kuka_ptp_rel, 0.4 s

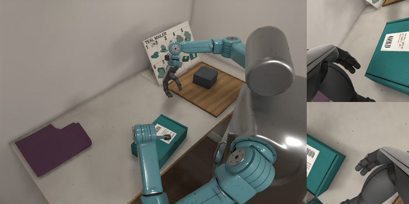R joints 76 58 -74 86 105 -85 50, 439 -263 996, -65 53 -54, 63 -2 -77, 70, tips 15 4 125, 21 89 125, 4 89 125. L joints 42 33 -36 121 51 -84 8, 450 109 994, 3 -3 -100, -68 73 -4, 70, tips 15 -4 124, 21 -89 125, 4 -89 125. Torso joints 345. Base. Camera 141 678 1818, 30 -68 -67, -91 -41 0

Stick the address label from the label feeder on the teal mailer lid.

R: PTP_REL {A1 -0.02, A2 0.00, A3 0.00, A4 -0.09, A5 0.02, A6 -0.01, A7 -0.09}
L: PTP_REL {A1 -1.78, A2 6.30, A3 5.19, A4 0.63, A5 6.47, A6 1.32, A7 -3.92}
L: GRIP(69.5)
